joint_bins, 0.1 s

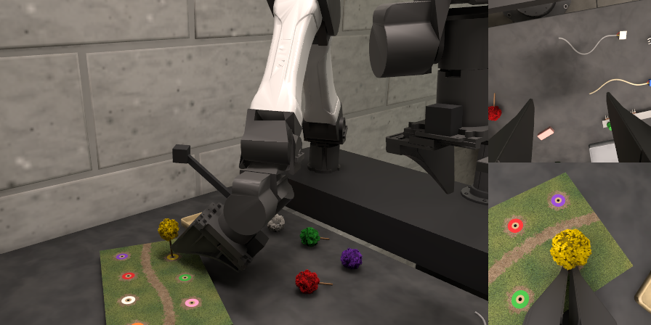R joints 29 35 109 31 130 -96, 466 -238 38, 38 -53 -76, -83 -55 -3, 3. L joints 36 13 88 83 92 33, 274 121 187, -3 7 -100, 7 100 7, 75. Camera 802 340 390, -60 -74 -31, -77 63 -1

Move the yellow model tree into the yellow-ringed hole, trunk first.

128 129 128 128 128 128 8 128 128 128 128 128 128 255
